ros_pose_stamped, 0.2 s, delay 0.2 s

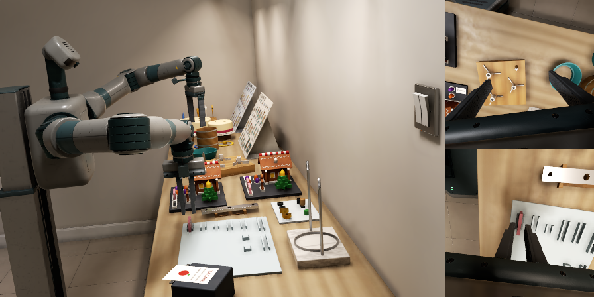R 453 -284 75, 0 0 -100, 99 -10 0, 21. L 553 450 226, 0 0 -100, -28 96 0, 128. Base. Camera 411 -1873 643, 10 97 -23, 99 -13 -8
right_pose: {position: {x: 0.4527, y: -0.2839, z: 0.0745}, orientation: {x: 0.742, y: 0.670, z: -0.002, w: 0.000}}
right_gripper: {position: 0.0213}
left_pose: {position: {x: 0.5529, y: 0.4502, z: 0.2259}, orientation: {x: 0.140, y: -0.990, z: 0.001, w: 0.001}}
left_gripper: {position: 0.1280}
base: {forward: 0.0000, left: 0.0000, turn_left: 0.000}

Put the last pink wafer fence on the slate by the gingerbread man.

right_pose: {position: {x: 0.4525, y: -0.2834, z: 0.0571}, orientation: {x: 0.742, y: 0.670, z: -0.002, w: 0.000}}
left_pose: {position: {x: 0.5529, y: 0.4503, z: 0.2259}, orientation: {x: 0.140, y: -0.990, z: 0.001, w: 0.001}}
base: {forward: 0.0000, left: 0.0001, turn_left: 0.001}
